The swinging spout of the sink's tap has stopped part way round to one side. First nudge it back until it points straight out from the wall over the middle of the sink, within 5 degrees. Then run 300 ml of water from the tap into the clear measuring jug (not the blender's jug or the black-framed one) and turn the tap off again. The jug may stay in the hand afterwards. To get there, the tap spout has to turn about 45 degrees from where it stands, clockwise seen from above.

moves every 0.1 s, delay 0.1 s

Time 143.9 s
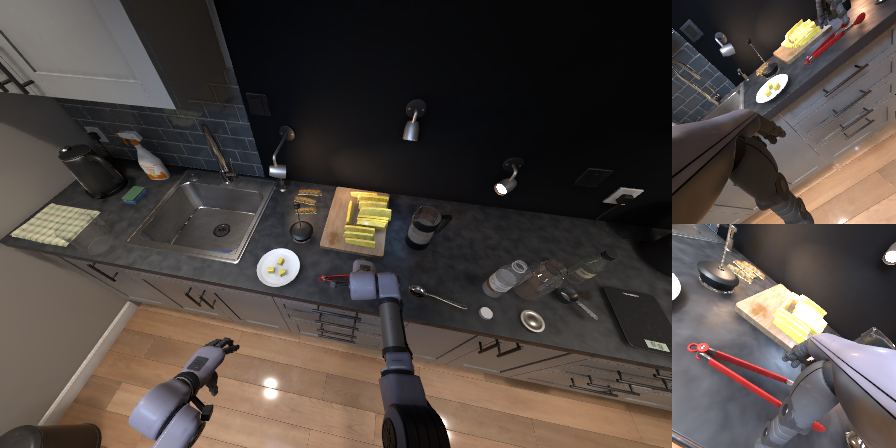C552 R517704345500600500519500598096t515488623i526605624m505606625r484606622l460602603e532640242 L418704277500600500481500402096t515512623i526395624m505394625r484394622l460398603e396639176 E511552

hold
R506498503502503500500t500503501i500497501m500496500r500496500l501497501 L501494504500499498500
R515496508506507501500t500507501i499493501m500493500r501493500l501495503 L503485509501497496500
R527492515512512501500t500510501i499490501m500490500r501490500l502493503 L504473516502494493500
R538488520517517502500t500511500i499490500m500489500r501490500l501494503 L506464522502491490500
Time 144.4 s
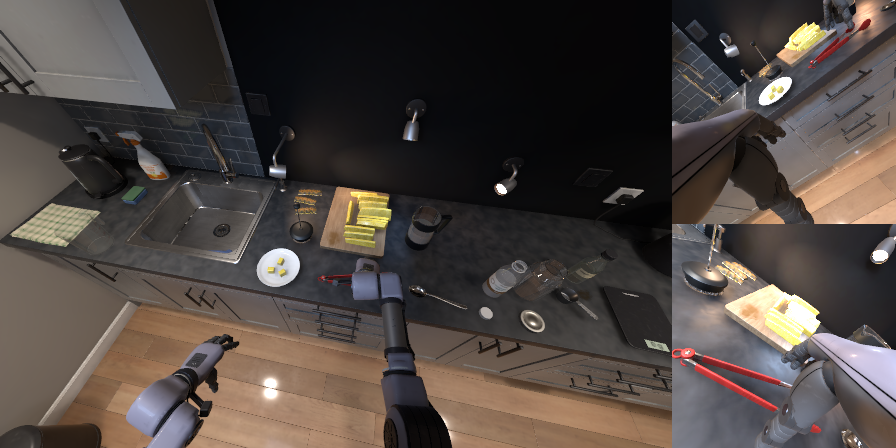C552 R523703349499600509528492596089t515495624i525598626m505600625r485599622l461597606e534641242 L419698281506600502486502401096t515512623i526395624m505394625r484394622l460398603e392637178 E511552

R542483522520518503500t500511500i499490500m500489500r501489500l501495502 L506459526502490489500
R544479522523517504500t500511500i499490500m500489500r501489500l501495502 L508455528503490488500
R543475520524515505500t500511500i499489500m500489500r501489500l502493502 L508455527503490487500
R541473518524513506500t500511500i499490500m500489500r501489500l502491502 L508455527502490487500
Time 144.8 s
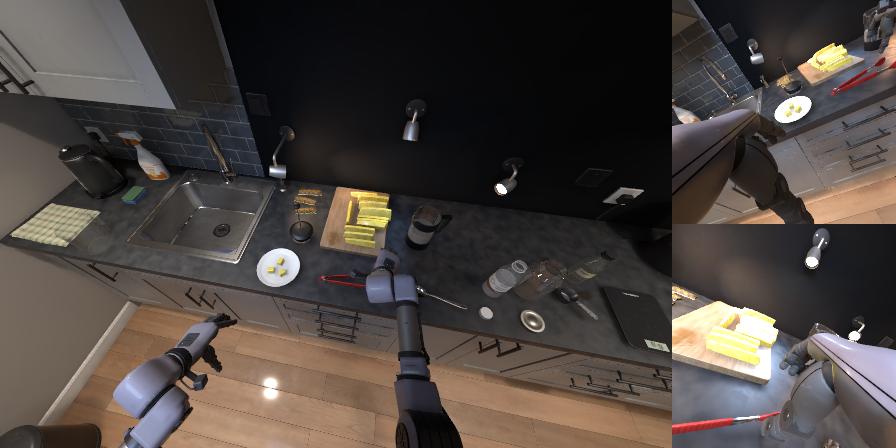C552 R541694359499592539551467580063t515508624i524585626m505586625r486586622l463590608e540644239 L423680292522597507501507400096t515512623i526395624m505394625r484394622l460398603e380632188 E511552

R541469516525511506500t500511500i499490500m500489500r501489500l502490501 L508454529502490487500
R538466513526508507500t500510500i499489500m500489500r501489500l502489500 L508455528503489488500
R535464509527505508500t500509500i499489500m500489500r501489500l502489500 L508456527503489488500
R534460506527502508500t500509500i499489500m500489500r501489500l502490500 L508455527503489487500
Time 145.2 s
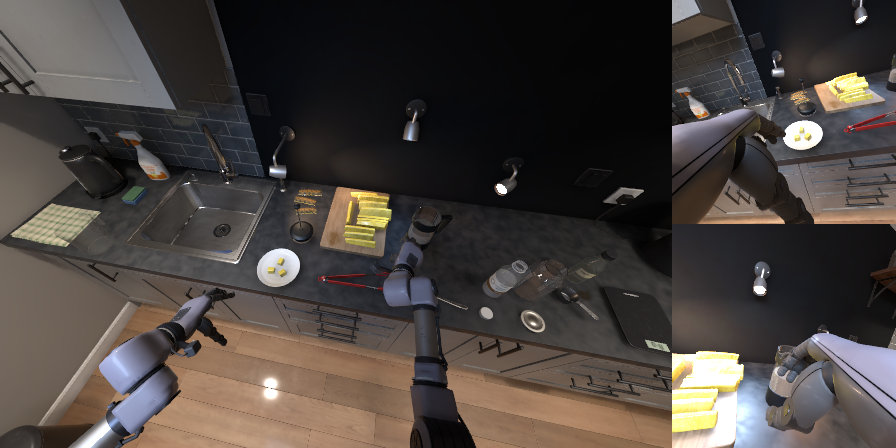C552 R557679366497572569564448557037t515520624i523572626m505572625r487572622l466576609e547646237 L427661304537592515518509402096t515512623i526395624m505394625r484394622l460398603e370624202 E511552

R529458504527499509500t500509500i499489500m500488500r501489500l502490500 L507454528503490487500
R525457500526496510500t500510500i499493500m500495500r500494500l502490500 L508455528503490487500
R520460496523493509500t500509500i499494500m500495500r500495500l501495500 L509455527503489487500
R516463494519491508500t500504500m500497500l501495500 L509455527503489487500
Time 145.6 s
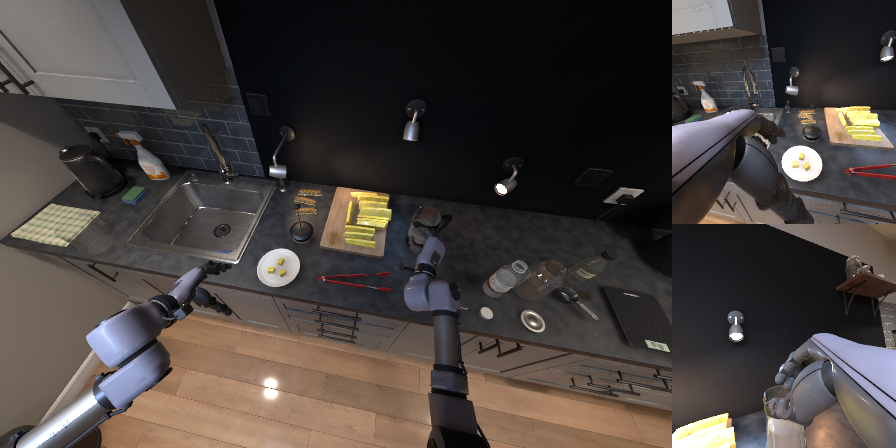C552 R567661367485542590569439540016t515531624i522562626m505562626r488562622l468565609e554648233 L430642316551583525534507406096t515512623i526395624m505394625r484394622l460398603e366620214 E511552

R511468492516490508500t500499500m500499500l501496500 L508456527503490488500
R508469489514489508500t500505498i500496498m500498499 L509455528503490488500
R506471487512487508500t500502500i500500499m500499500e512503490 L509458526503490488500
R504473487510486507500m500499500e511503491 L508461524502490489500
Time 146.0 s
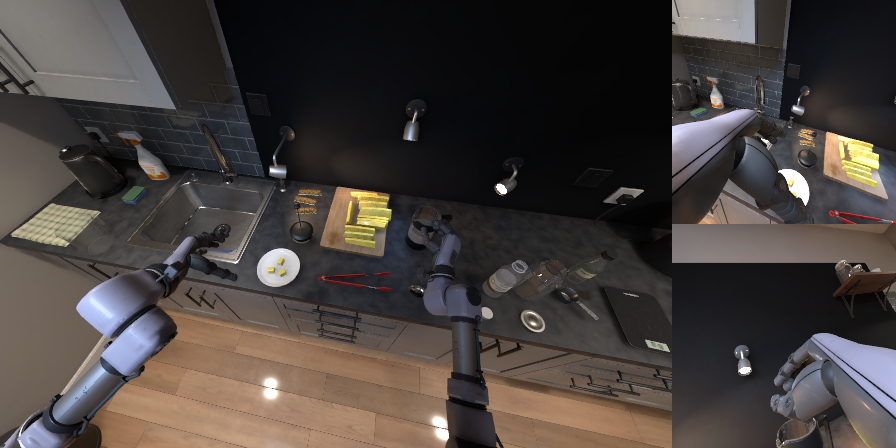C552 R570647363467520592569439538009t515535624i521557625m505560625r488560622l469561609e560649229 L434623327560571536548503412096t515512623i526395624m505394625r484394622l460398603e379633228 E511552

R501476485507485507500i500502501e511503490 L506468520502492491500
R500478484505484507500e512503489 L505477514502495494500
R499479481503483507500 L502487508501497497500
R498480478500482508500
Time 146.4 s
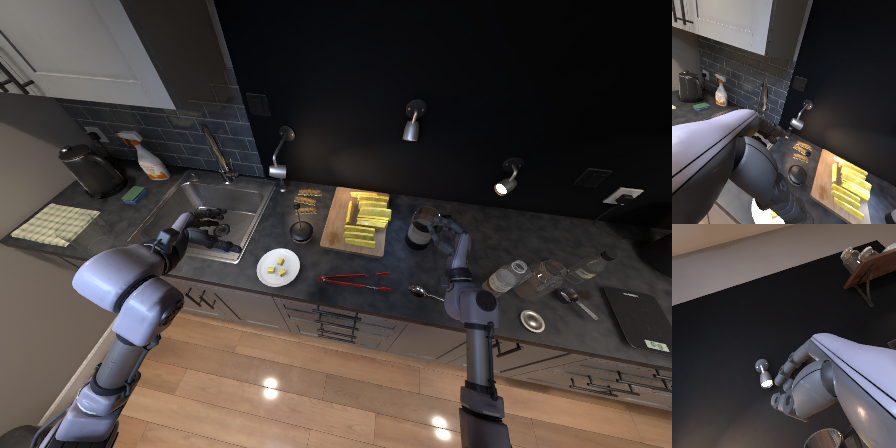C552 R569637356445509583565442549010t515534624i522560626m505559625r488560622l469561609e565650225 L436612334564564542556500417096t515512623i526395624m505394625r484394622l460398603e392640240 E511552

R498482474496480508500
R497483470491479508500
R498484466486480508500
R500485462481483509500 L500500500
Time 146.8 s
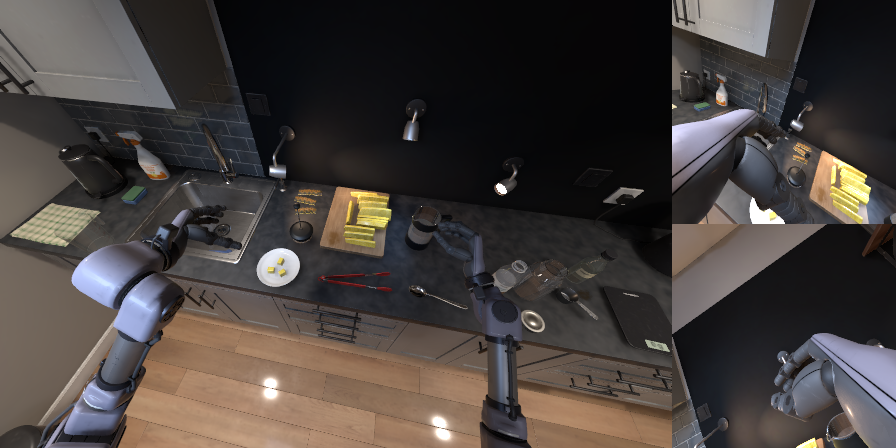C552 R568630343423511563553456572010t515534624i522560626m505559625r488560622l469561609e572651217 L436612334564564543556500417096t515512623i526395624m505394625r484394622l460398603e392640240 E511552

R503485460477490509500
R505482459476497508500
R506476458478504507500
R506470458483509507500
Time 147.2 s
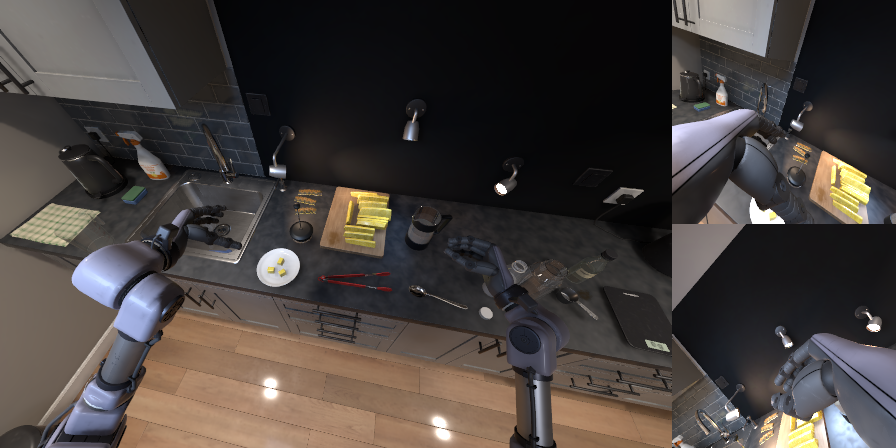C552 R569623325418521553552489585010t515534624i522560626m505559625r488560622l469561609e580651205 L436612334564564543556500417096t515512623i526395624m505394625r484394622l460398603e392640240 E511552

R505469464490510506500
R502473473496509504500
R500482484499505503500
R499492494
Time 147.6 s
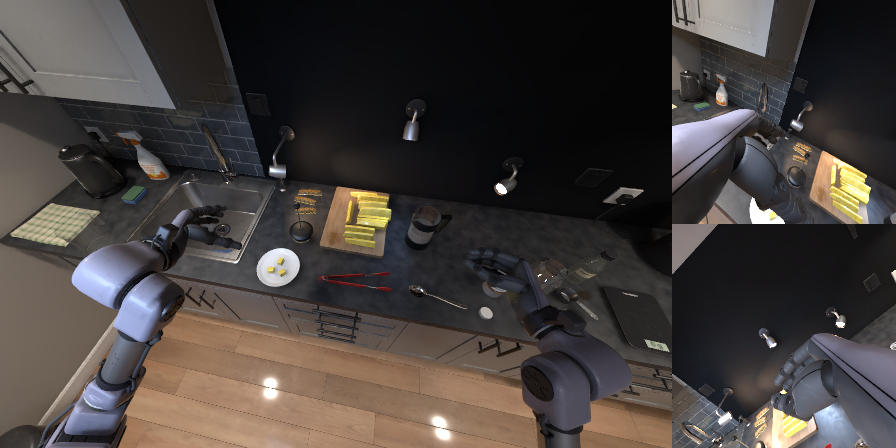C552 R571613314424522561563500578010t515534624i522560626m505559625r488560622l469561609e583651198 L436612334563564543556500417096t515512623i526395624m505394625r484394622l460398603e392640240 E511552

R500498499501500501500
hold
hold
Lt500502500i500498499m500499500
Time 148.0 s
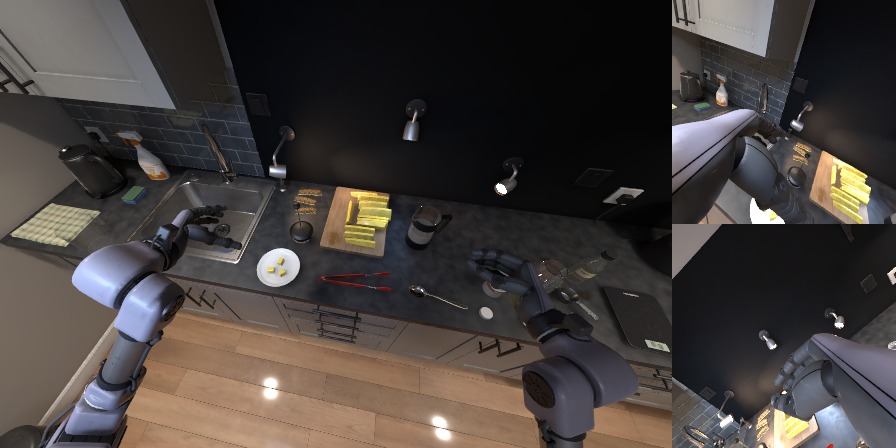C552 R571612314424521561563500578010t515534624i522560626m505559625r488560622l469561609e584651197 L436612334563564543556500417096t515513623i526394624m505394625r484394622l460398603e393640240 E511552

Lt500508497i501490495m500494497r500497499l500499500
Lt500517491i502480488m500487492r499489494l499494496
Lt500521487i503475482m500480486r498481487l498489492
Lt500518488i502479483m500480485r498479484l496482485
Lt500510492m500488490r499487489l496483483
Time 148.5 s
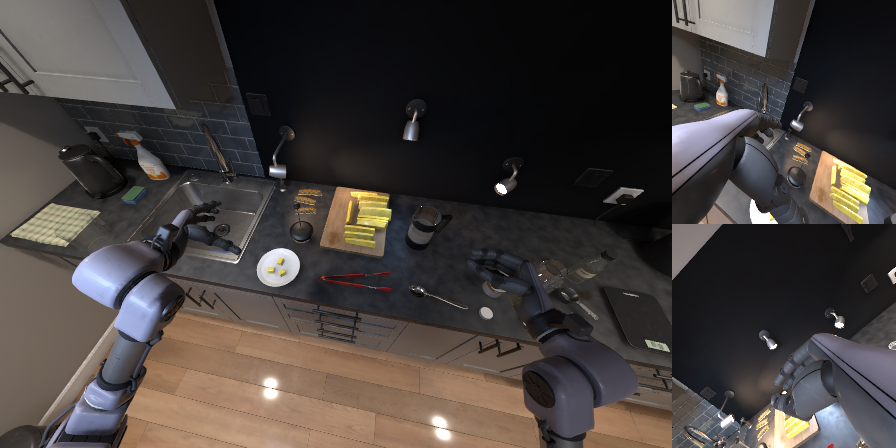C552 R571612314424520561563500578010t515534624i522560626m505559625r488560622l469561609e584651197 L436612334563564543556500417096t515533611i528372610m505374613r482376610l458389597e393640240 E511552

Lt500505495m500492493r499493494
Li500499498r499495495
hold
Lm500499499l499497496 E500498
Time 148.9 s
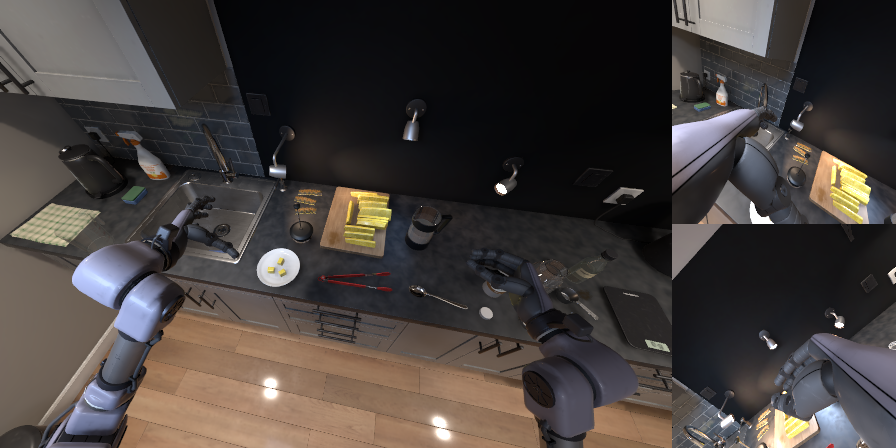C552 R571612314424520561563500578010t515534624i522560626m505559625r488560622l469561609e584651197 L436612334563564543556500417096t515538607i529368605m505367606r481367602l456379587e393640240 E511552

E502489
E504477
Ll499497496 E505474
Ll499497496
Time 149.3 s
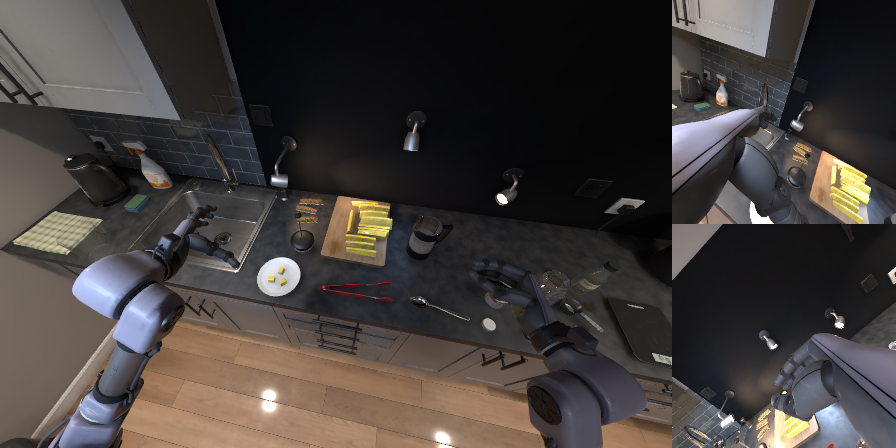C548 R572613312425520562564500577010t515534624i522560626m505559625r488560622l469561609e583652195 L438613334564564542555500416096t515538606i529368605m505366605r481367601l456378585e393641241 E512548

Ll499497496
hold
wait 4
R500501500 L500501500
R500505500e500505501 L500505500e501505500
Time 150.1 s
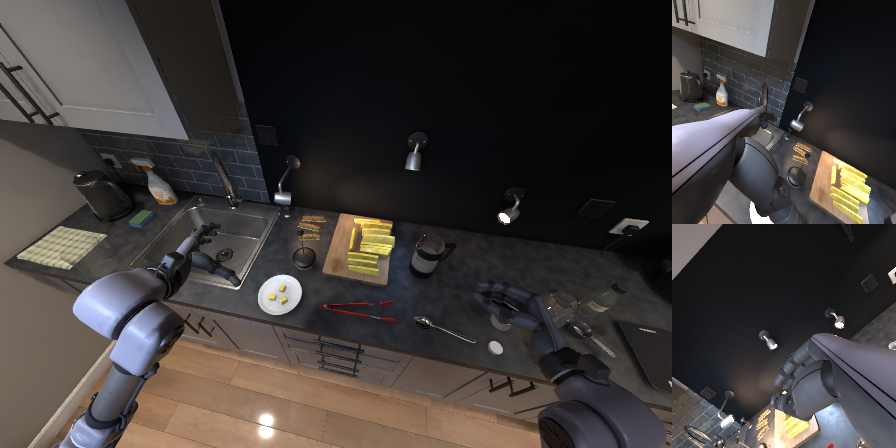C546 R573614311425520563564500577010t515534624i522560626m505559625r488560622l469561609e583653194 L438614334564564542554500416096t515538606i529368605m505366605r481367601l455375582e393642241 E512546

R500511500e500511501 L500510500e501511500
R500517500e500517501 L500517500e501518500
R500521500e499520500 L500521500e501521499
R500526500e498523498 L500527500e501524496
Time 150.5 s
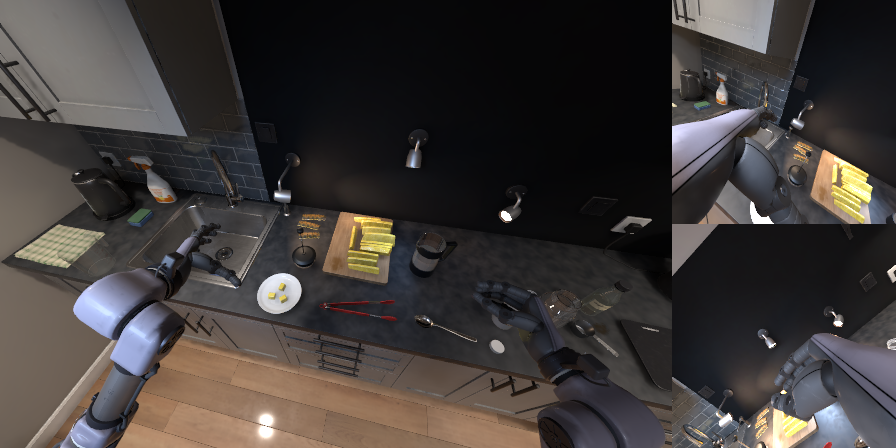C546 R573615311425520563564500577010t515534624i522560626m505559625r488560622l469561609e583654194 L439614334564564542554500416096t515538606i529368605m505366605r481367601l455375582e393644241 E512546

R500525500e499522499 L500525500e501523497
R500523500e500522500 L500522500e500522499
R500523500e500522500 L500522500e500522499
R500522500e500522501 L500521500e500522500
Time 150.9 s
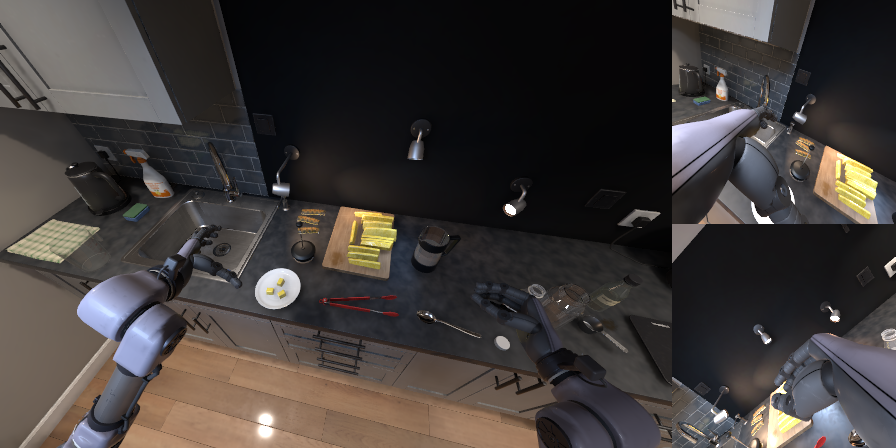C546 R573616311425520563564500577010t515534624i522560626m505559625r488560622l469561609e582654194 L439616334564564542554500416096t515538606i529368605m505366605r481367601l455375582e393644240 E512546

R500521500e500521501 L500521500e500522500
R500521500e500521501 L500521500e500522500
R500522500e500522500 L500523500e500522499
R500523500e500522500 L500523500e500523499
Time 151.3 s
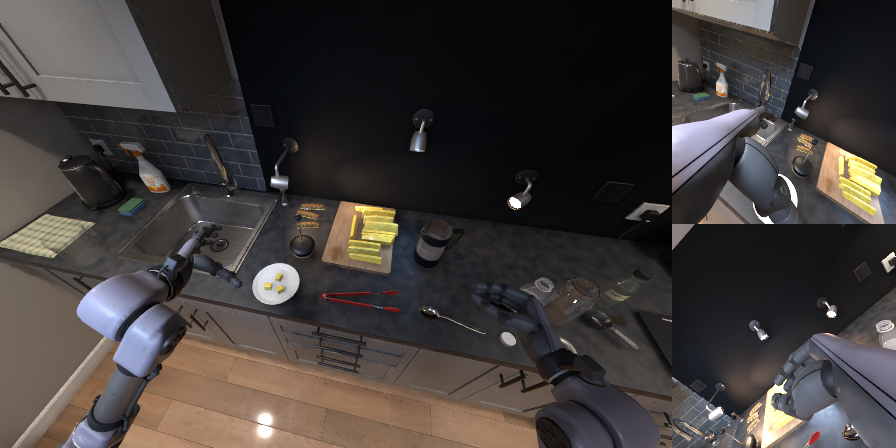C546 R572616311425520563564500577010t515534624i522560626m505559625r488560622l469561609e582654193 L439616334564564542554500416096t515538606i529368605m505366605r481367601l455375582e393644240 E512546

R500520500e501521501 L500520500e500521501
R500522500e500522500 L500521500e500522500
R500521500e501521501 L500521500e500522500
R500521500e500521501 L500522500e500522500
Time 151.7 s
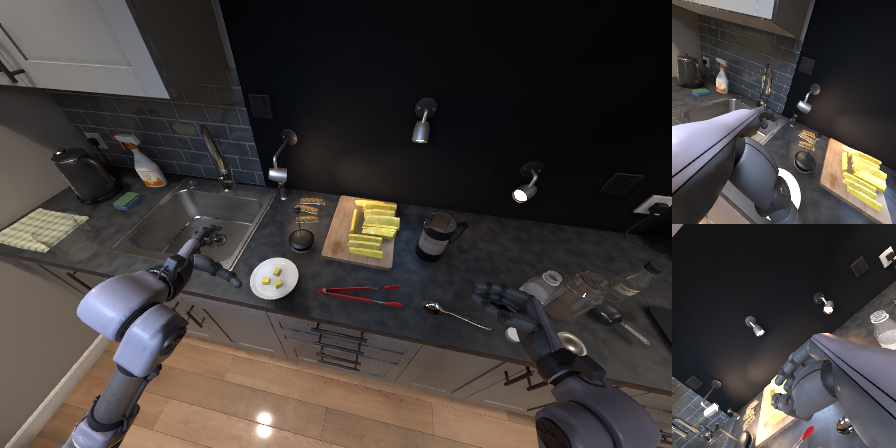C546 R572616311425520563564500577010t515534624i522560626m505559625r488560622l469561609e582654194 L439616334564564542554500416096t515538606i529368605m505366605r481367601l455375582e393644240 E512546

R500521500e500522501 L500522500e500522500
R500522500e500522500 L500522500e500522500
R500520500e501521501 L500520500e500521501
R500517500e502521502 L500517500e499520503
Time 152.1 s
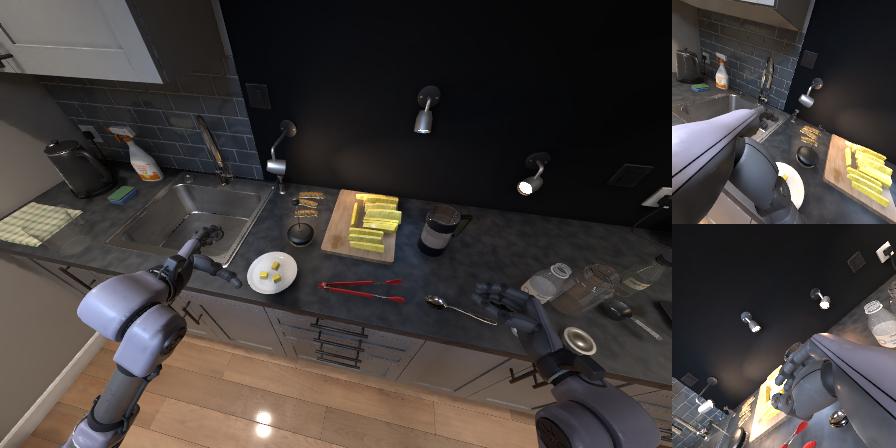C546 R572616311425520563564500577010t515534624i522560626m505559625r488560622l469561609e582654194 L439616334564564542554500416096t515538606i529368605m505366605r481367601l455375582e393644240 E512546

R500511500e503516503 L500510500e499515505
L500505500
hold
hold
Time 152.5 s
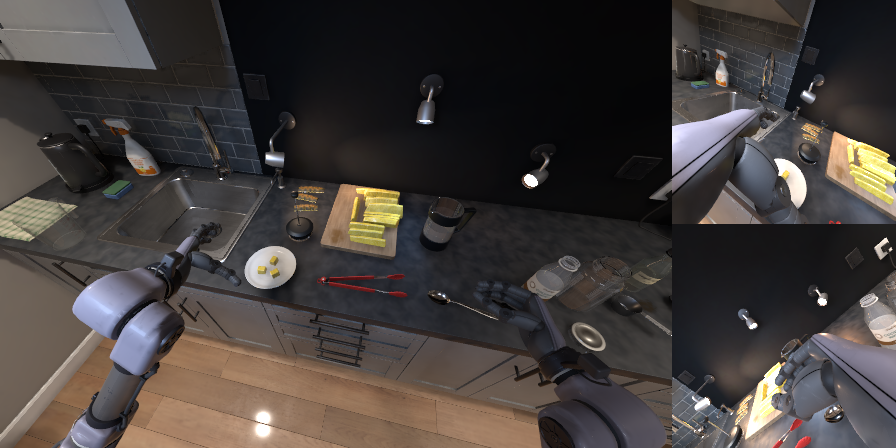C546 R573614311425520563564500577010t515534624i522560626m505559625r488560622l469561609e583653195 L439614334564564542554500416096t515538606i529368605m505366605r481367601l455375582e393642241 E512546

hold
hold
hold
B500502500
B501507500
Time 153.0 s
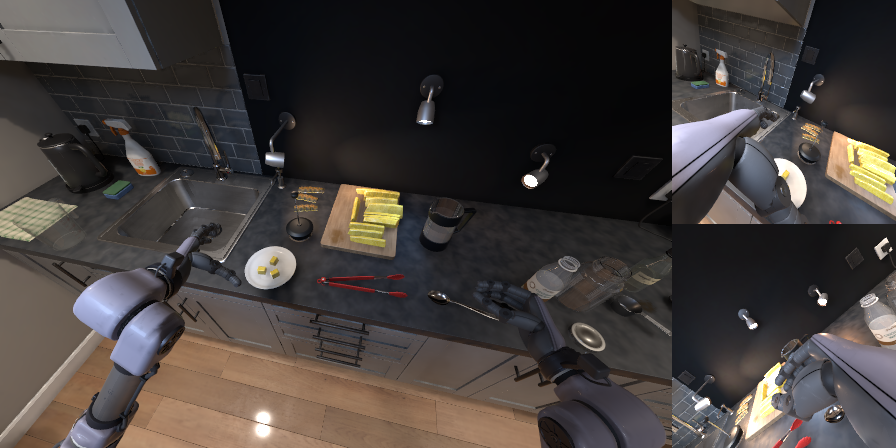C546 R573614311425520563564500577010t515534624i522560626m505559625r488560622l469561609e583653195 L439614334564564542554500416096t515538606i529368605m505366605r481367601l455375582e393642241 E512546

B502514500
B503520500
B504525500
B505530500
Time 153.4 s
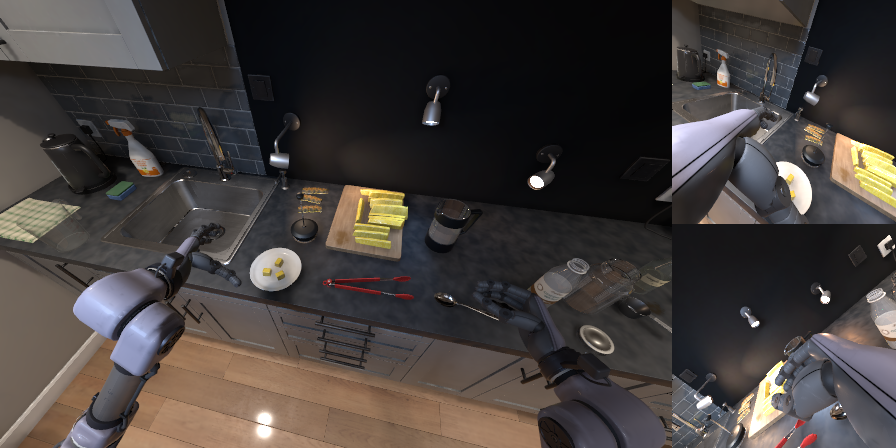C546 R573614311425520563564500577010t515534624i522560626m505559625r488560622l469561609e583653195 L439614334564564542554500416096t515538606i529368605m505366605r481367601l455375582e393642241 E512546

B506535499
B507541499
B508547500
B508551500
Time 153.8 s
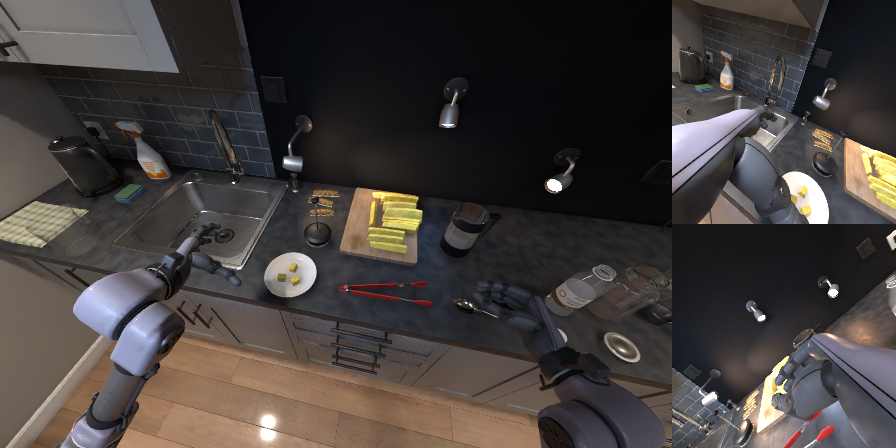C546 R572614311425520563564500577010t515534624i522560626m505559625r488560622l469561609e583653194 L439614334564564542554500416096t515538606i529368605m505366605r481367601l455375582e393642241 E512546

B509555499
B509558499
B510563500
B510567500
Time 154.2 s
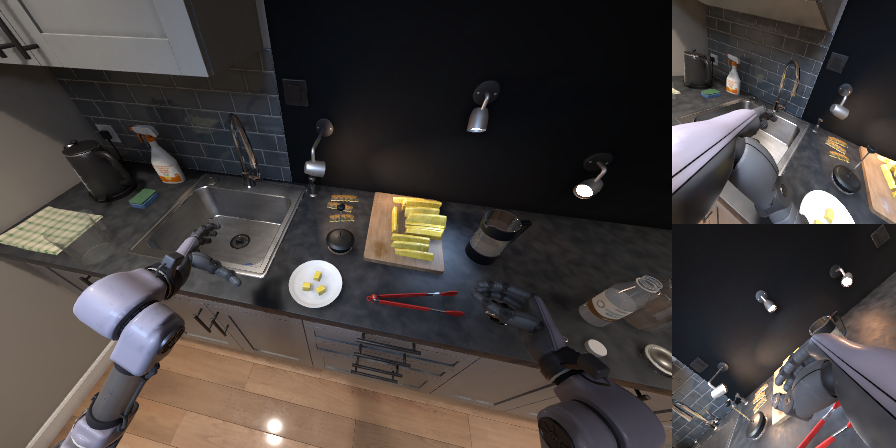C546 R573614311425521563564500577010t515534624i522560626m505559625r488560622l469561609e583653195 L439614334564564542554500416096t515538606i529368605m505366605r481367601l455375582e393642241 E512546

B511568499
B511570499
B512572499
B512575500
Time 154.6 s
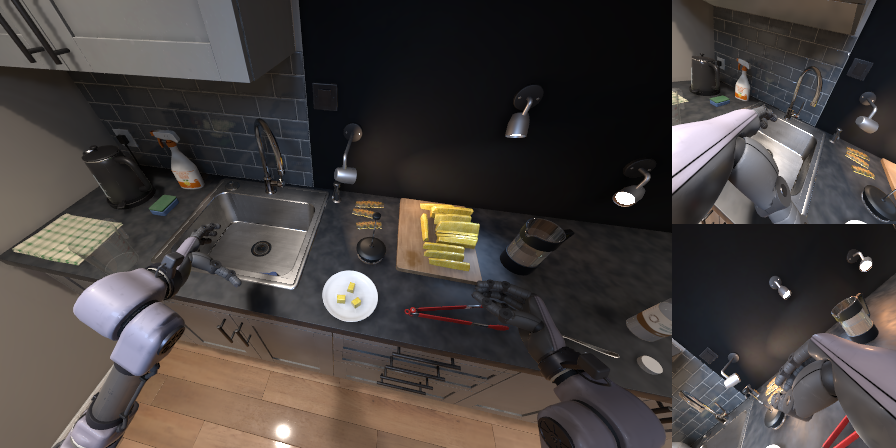C546 R573614311425521563564500577010t515534624i522560626m505559625r488560622l469561609e583653195 L439614334564564542554500416096t515538606i529368605m505366605r481367601l455375582e393642241 E512546

B512575500
B512577499
B512576499
B512577499
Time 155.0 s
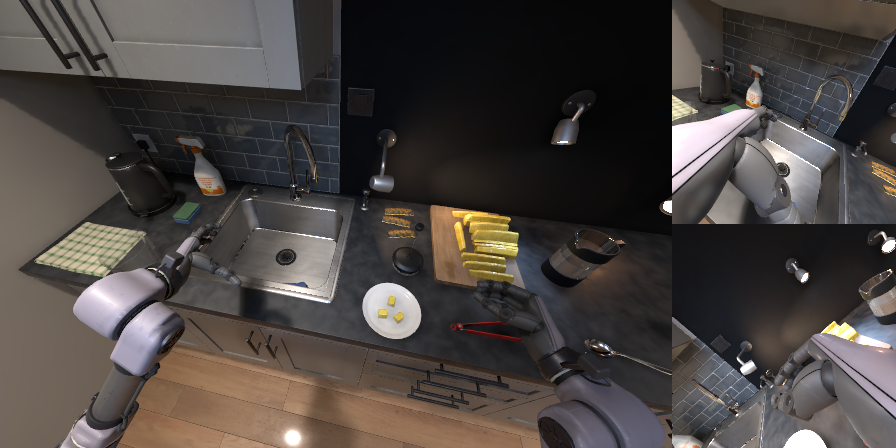C546 R573614311425520563564500577010t515534624i522560626m505559625r488560622l469561609e583653194 L439614334564564542554500416096t515538606i529368605m505366605r481367601l455375582e393642241 E512546

B512575500
B512573500
B512572499
B511570499
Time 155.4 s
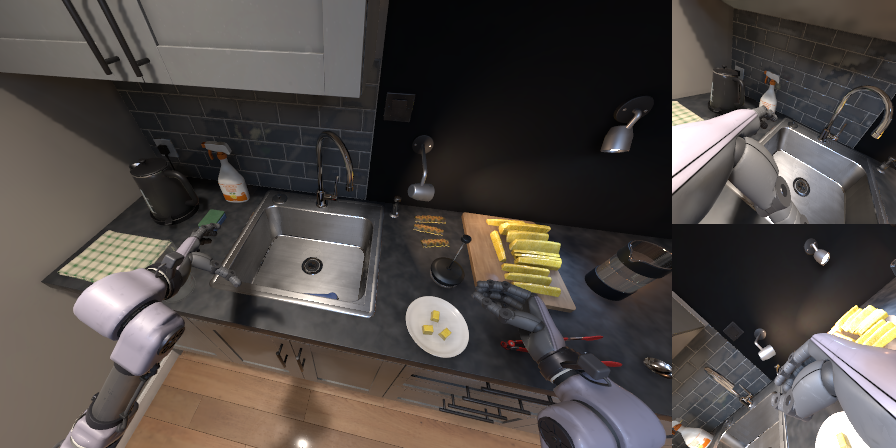C546 R572614311425520563564500577010t515534624i522560626m505559625r488560622l469561609e583653194 L439614334564564542554500416096t515538606i529368605m505366605r481367601l455375582e393642241 E512546

L500500500 B511567499
B510564500
B510561500
B509557499
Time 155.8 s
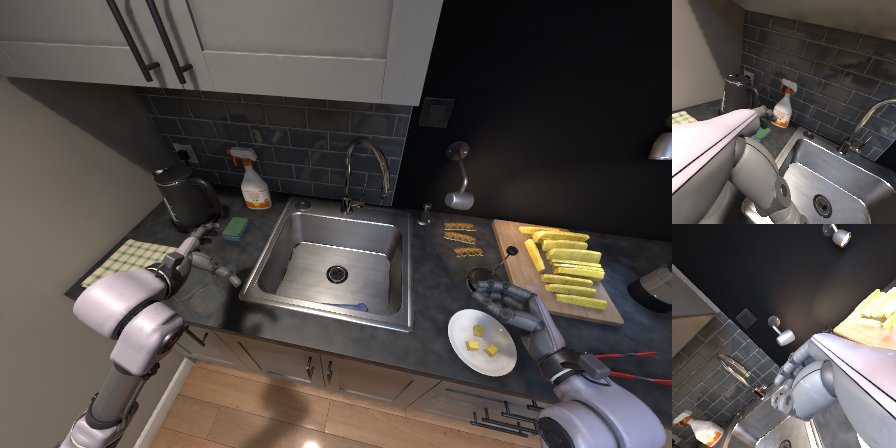C546 R572614311425520563564500577010t515534624i522560626m505559625r488560622l469561609e583653194 L439614334564564542554500416096t515538606i529368605m505366605r481367601l455375582e393642241 E512546

B509555499
B508550500
B507545500
B506540499
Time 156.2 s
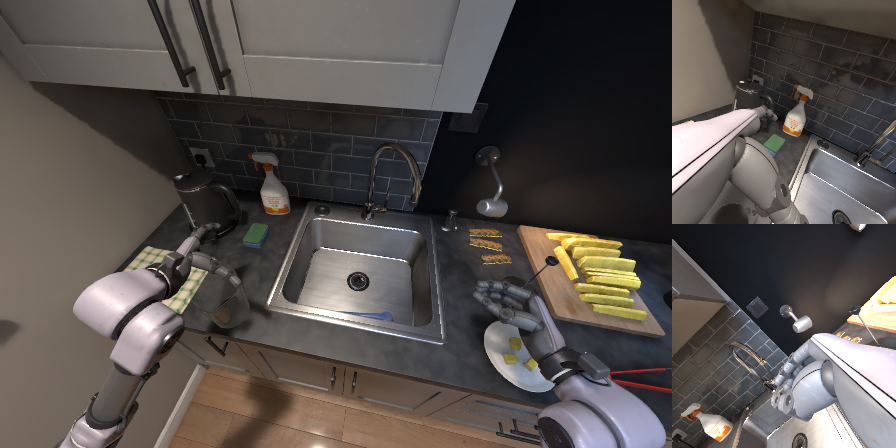C546 R572614311425520563564500577010t515534624i522560626m505559625r488560622l469561609e583653194 L439614334564564542554500416096t515538606i529368605m505366605r481367601l455375582e393642241 E512546

B505535499
B505529500
B504524500
B503518500
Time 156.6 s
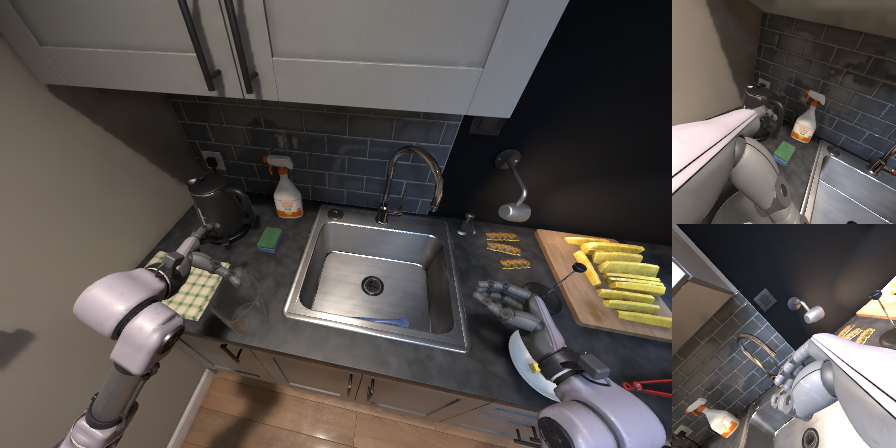C546 R572614311425520563564500577010t515534624i522560626m505559625r488560622l469561609e583653194 L439614334564564542554500416096t515538606i529368605m505366605r481367601l455375582e393642241 E512546

B502512500
B501506500
hold
hold
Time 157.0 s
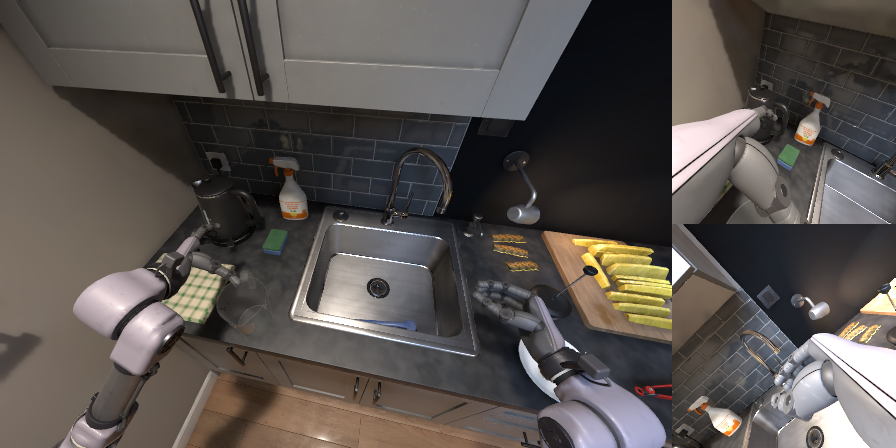C546 R572614311425520563564500577010t515534624i522560626m505559625r488560622l469561609e583653194 L439614334564564541554500416096t515538606i529368605m505366605r481367601l455375582e393642241 E512546

L498508493501498499500
L495516486502495498500
L492525478504493496500
L491530473505492495500
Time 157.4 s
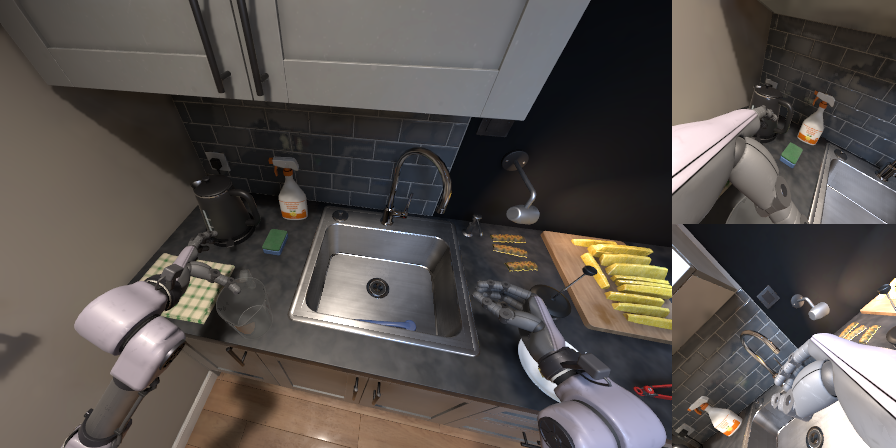C546 R573614311425520563564500577010t515534624i522560626m505559625r488560622l469561609e583653194 L437620329563561547559501419096t515538606i529368605m505366605r481367601l455375582e389643230 E512546

L489535468505490495500
L489537467505489494500
L490537468506489494500
L489538467506489494500
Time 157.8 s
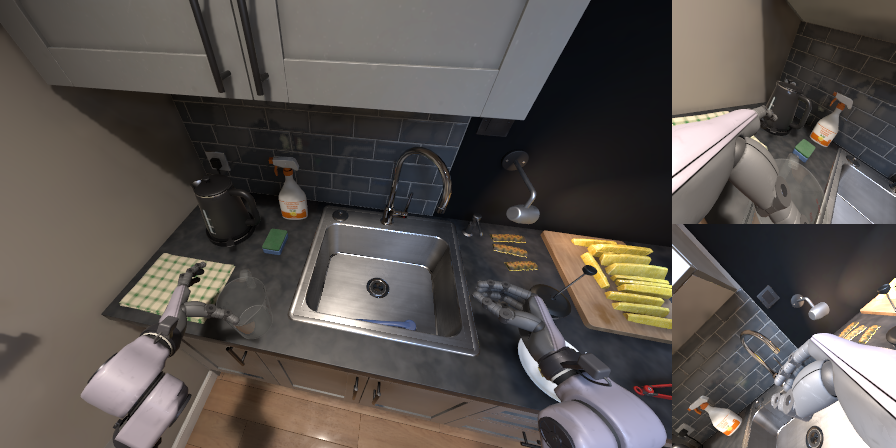C546 R573614311425520563564500577010t515534624i522560626m505559625r488560622l469561609e583653194 L432634317560552561571502429096t515538606i529368605m505366605r481367601l455375581e389645202 E512546

L489538467506490494500
L489537468506490494500
L490535470505490495500
L492531474504491495500
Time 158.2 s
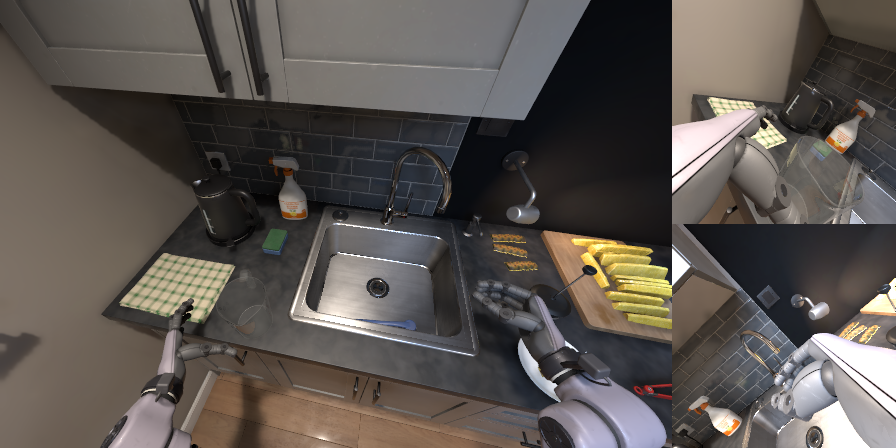C546 R572614311425520563564500577010t515534624i522560626m505559625r488560622l469561609e583653195 L427649304553542573581501441096t515538606i529368605m505366605r481367601l455375581e397642178 E512546

L494523481503494496500
L496515487503496497500
L498508493
L500503498
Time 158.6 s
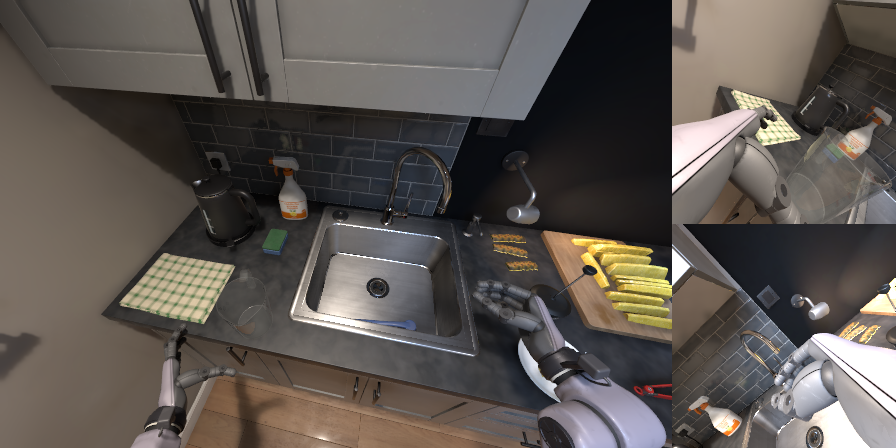C546 R572614311425520563564500577010t515534624i522560626m505559625r488560622l469561609e583653194 L425656298549537579585500447096t515538606i529368605m505366605r481367601l455375581e398639171 E512546

hold
hold
hold
hold
L506501509t500498501i500503503m500504503r500504504l501503504
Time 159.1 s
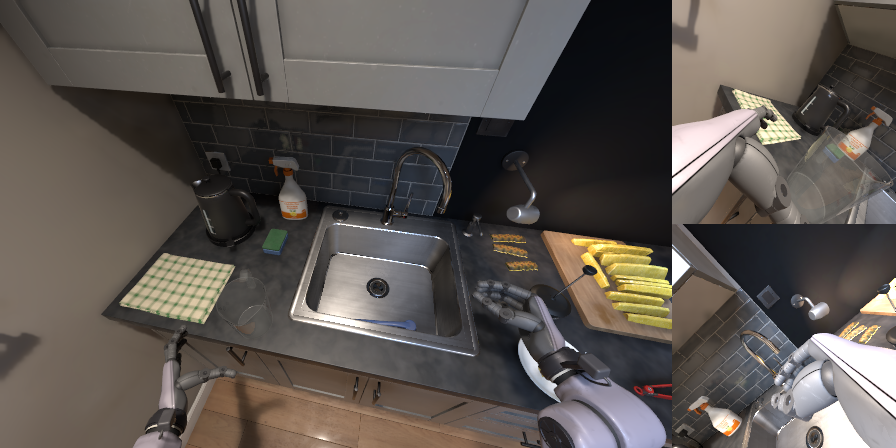C546 R572614311425520563564500577010t515534624i522560626m505559625r488560622l469561609e583653194 L425656298549537578585500447096t515538606i529368605m505366605r481367601l455375581e397638171 E512546

L512501519t500497503i499505505m500506505r501505505l501504506
L519501526t500496503r501505505
L520501527t500495504i499505505m500505505r501505505l501504505
L518503526i499505504m500505504r501505504l501505505
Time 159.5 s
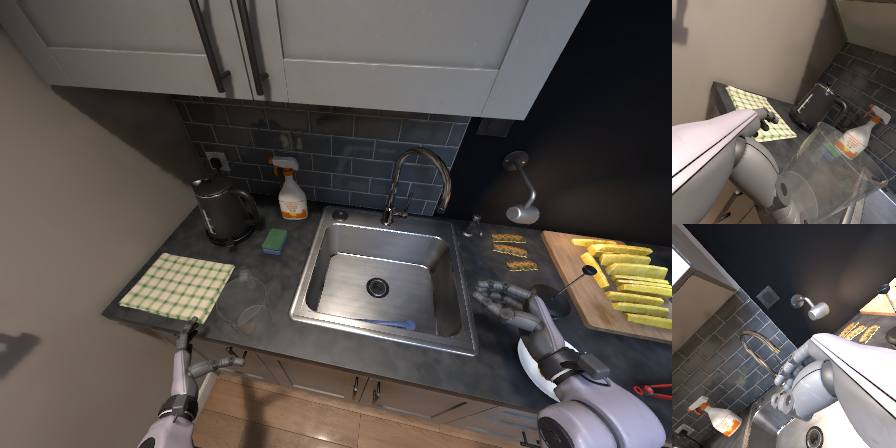C546 R573614311425520563564500577010t515534624i522560626m505559625r488560622l469561609e582653194 L431656306550537579585500447096t515535609i528373609m505372610r482372606l456380588e418651177 E512546

L516504524t500496503i499506504m500505504r501506505l501505505
L515504522t500497503i499506504m500505504r501506504l501505505
L513504520t500497504i499505504m500505504r501505504l501504504
L512504519t500495504m500505504r501505504l501504504
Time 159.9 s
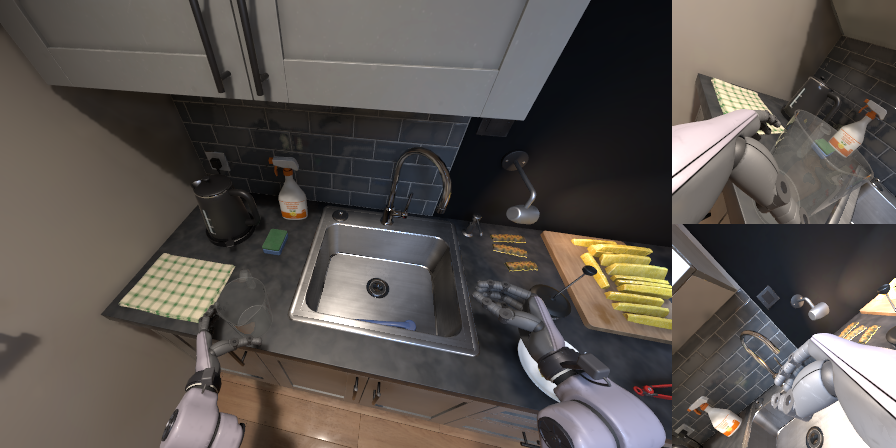C546 R572614311425520563564500577010t515534624i522560626m505559625r488560622l469561609e583653195 L438658316550537578584500447096t515530613i528379614m505378615r482379612l457385594e432657186 E512546

L509504515i500504503m500505504r500505503l501505504
L505503509t500496502i499505504m500505504r501505504l501505503
Lt500503498m500505503r501505503l501505503
Li499505503m500506503r500505503l501505503
